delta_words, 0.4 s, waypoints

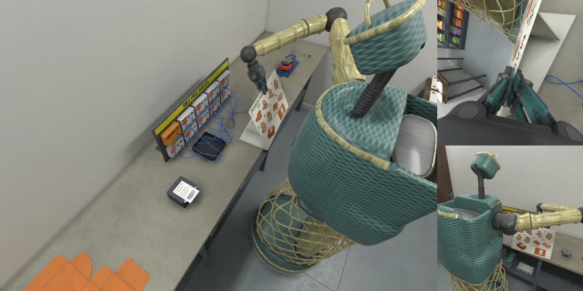R 234 857 1026, 44 86 -24, -76 50 40, 3. Base. Camera 1912, -3 81 59, 100 4 0

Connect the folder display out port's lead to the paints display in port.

R left 98 down 4 away 60 tipaway 0 close 3 B500500500
